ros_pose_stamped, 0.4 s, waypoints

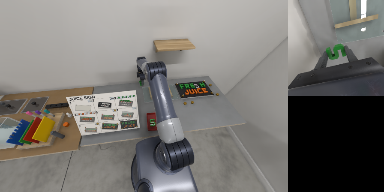R 696 68 91, 0 0 -100, -100 -7 0, 55. Base. Head -8 52. Camera 16 144 749, 61 -9 -79, -14 -99 0
pose: {position: {x: 0.6962, y: 0.0681, z: 0.0915}, orientation: {x: -0.732, y: 0.682, z: -0.003, w: 0.001}}
gripper: {position: 0.0552}
base: {forward: 0.0000, left: 0.0000, turn_left: 0.000}
head: {pan: -0.139, tilt: 0.909}

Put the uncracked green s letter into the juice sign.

pose: {position: {x: 0.6338, y: -0.0795, z: 0.0990}, orientation: {x: -0.719, y: 0.695, z: -0.001, w: -0.001}}
gripper: {position: 0.0493}
base: {forward: 0.0000, left: -0.0001, turn_left: 0.000}
head: {pan: -0.138, tilt: 0.909}
